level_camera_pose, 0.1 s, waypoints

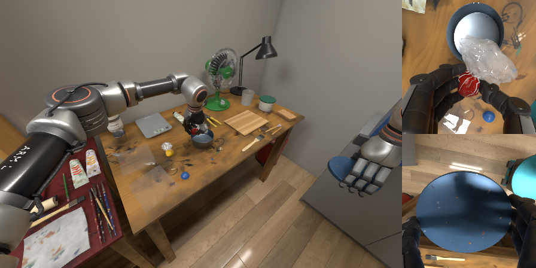R 481 402 278, 0 100 0, -62 0 -78, 126, tips 0 -81 142, 23 62 147, 0 65 147, -23 61 147. L -29 457 557, -4 97 24, 82 17 -55, 18, tips 0 18 144, 23 -13 146, 0 -18 147, -23 -12 146. Base. Head 0 41. Camera 1396, 0 65 76, 100 0 0
R620600319500600500438500422126t500500500i500500500m500500500r500500500 L493614389496597524582517445018t500500500i500500500m500500500r500500500 B500500500 E500500

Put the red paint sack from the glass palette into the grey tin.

R620601319500600499437499422112t500526508i500489501m500480503r500487502 L497618400497597526579518441003t500495498i500501500m500506498r500502500 E501500
